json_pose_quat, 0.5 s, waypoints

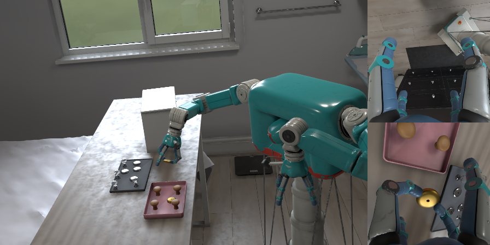R 424 -443 104, 39 -3 -92, 33 -93 18, 30, tips 0 -22 111, 77 0 122, 0 21 111, -83 0 119. L 375 253 249, 0 2 -100, 0 -100 -2, 126, tips 0 73 123, 73 0 123, 0 -73 123, -73 0 123. Base. Camera 1285 1073 1065, -49 -77 -41, -81 58 -11
{"right": {"position": [0.424, -0.443, 0.104], "rotation": [0.055, 0.962, 0.185, 0.194], "gripper": 0.030, "thumb": [0.000, -0.022, 0.111], "index": [0.077, 0.000, 0.122], "middle": [0.000, 0.021, 0.111], "ring": [-0.083, 0.000, 0.119]}, "left": {"position": [0.375, 0.253, 0.249], "rotation": [0.010, -1.000, 0.001, 0.002], "gripper": 0.126, "thumb": [0.000, 0.073, 0.123], "index": [0.073, 0.000, 0.123], "middle": [0.000, -0.073, 0.123], "ring": [-0.073, 0.000, 0.123]}, "base": [0.000, 0.000, 0.000]}

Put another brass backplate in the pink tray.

{"right": {"position": [0.535, -0.338, 0.062], "rotation": [0.007, 0.910, 0.415, 0.004], "gripper": 0.015, "thumb": [0.000, -0.010, 0.103], "index": [0.076, 0.000, 0.122], "middle": [0.000, 0.002, 0.098], "ring": [-0.084, 0.000, 0.118]}, "left": {"position": [0.376, 0.253, 0.249]}}
